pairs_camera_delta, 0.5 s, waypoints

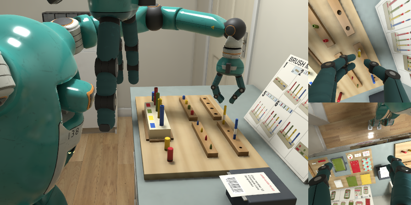R -45 -14 356, -1 93 38, 4 -38 93, 126, tips 0 -75 146, 12 74 147, -12 74 147. L 251 -14 995, -1 93 37, 91 16 -38, 19, tips 0 19 145, 12 -17 147, -12 -17 146. Base. Camera 493, 1 -93 -37

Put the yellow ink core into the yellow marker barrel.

R: position x=+0 y=+0 z=+0 | L: position x=-1 y=+19 z=+7 grip=-3 thumb thumb_x=+0 thumb_y=+0 thumb_z=+1 index index_x=+0 index_y=+1 index_z=+0 middle middle_x=+0 middle_y=+1 middle_z=+0 | base forward=+0 left=+0 turn_left=+0.0
